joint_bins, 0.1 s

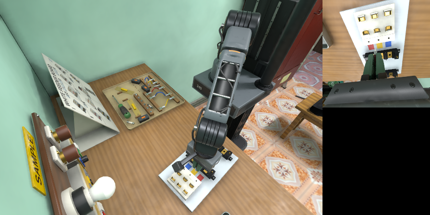R joints -32 46 80 -1 55 26, 520 290 903, 0 -1 -100, 12 -99 2, 5. Torso joints 498. Base. Camera 796 447 1484, -41 -56 -72, -81 58 0

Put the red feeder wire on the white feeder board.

128 129 127 129 129 127 12 128 128 128 128
